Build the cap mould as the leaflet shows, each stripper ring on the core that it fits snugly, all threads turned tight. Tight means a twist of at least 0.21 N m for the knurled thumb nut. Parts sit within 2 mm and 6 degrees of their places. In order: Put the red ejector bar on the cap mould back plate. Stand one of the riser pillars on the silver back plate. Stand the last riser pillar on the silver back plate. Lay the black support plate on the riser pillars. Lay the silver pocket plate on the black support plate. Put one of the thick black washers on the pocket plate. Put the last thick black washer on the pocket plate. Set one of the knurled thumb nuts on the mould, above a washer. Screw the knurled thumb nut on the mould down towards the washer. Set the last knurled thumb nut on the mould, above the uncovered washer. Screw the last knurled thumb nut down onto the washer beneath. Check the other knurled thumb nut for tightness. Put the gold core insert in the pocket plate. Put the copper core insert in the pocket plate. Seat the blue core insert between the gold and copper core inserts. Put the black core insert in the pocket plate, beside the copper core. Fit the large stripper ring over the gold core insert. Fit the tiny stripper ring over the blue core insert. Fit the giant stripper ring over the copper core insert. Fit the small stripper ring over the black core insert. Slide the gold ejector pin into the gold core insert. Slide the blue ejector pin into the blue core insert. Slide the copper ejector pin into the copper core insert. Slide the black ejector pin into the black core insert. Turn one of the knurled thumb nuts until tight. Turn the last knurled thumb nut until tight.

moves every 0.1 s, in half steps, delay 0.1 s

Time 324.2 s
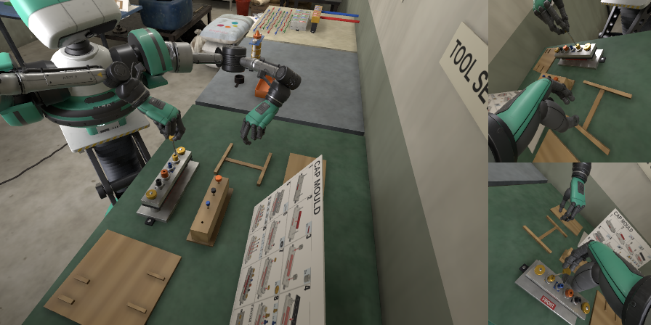C544 R452626413504600500599496491009t514533624i524555625m506559625r490543556l478541551e364563358 L516639429499600501580501560031t515476625i524430626m507430626r490460566l479461560e496607510

R520494495
R515496495
R510496497t501508498
hold
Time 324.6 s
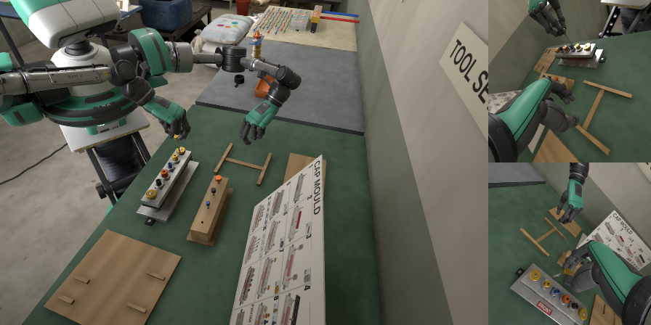C544 R456625412504600500599496491010t514532624i524556626m507559625r490543556l478541551e366564358 L516639429499600501580501560031t515476625i524430626m507430626r490460566l479461560e496607510

R502498499
hold
hold
hold
R498500501
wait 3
